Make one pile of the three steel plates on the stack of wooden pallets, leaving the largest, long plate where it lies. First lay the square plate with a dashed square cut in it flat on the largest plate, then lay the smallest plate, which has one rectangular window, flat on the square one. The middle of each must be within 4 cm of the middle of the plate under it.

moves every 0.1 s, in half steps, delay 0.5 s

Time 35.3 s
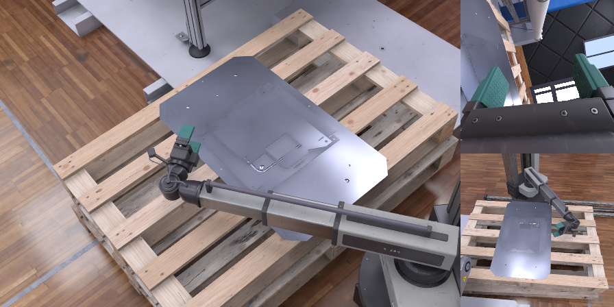C552 R444860549532485594495401486094e453867496

hold
hold
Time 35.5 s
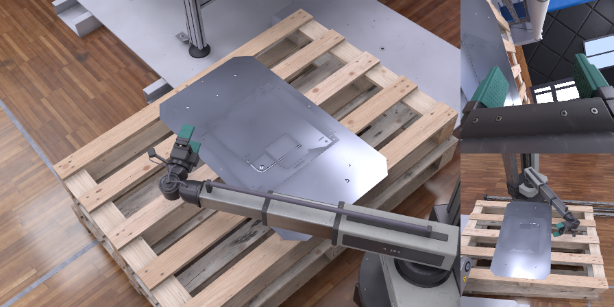C552 R444860549532485594495401486094e453867496

hold
hold
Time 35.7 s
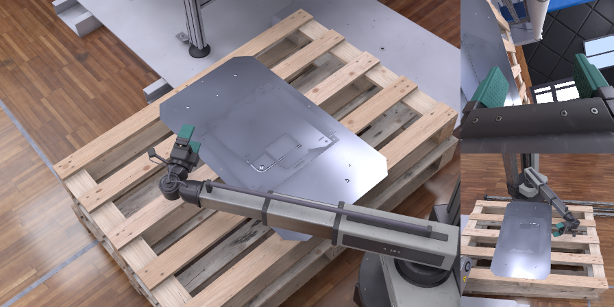C552 R444860549532485594495401486094e453867496

done
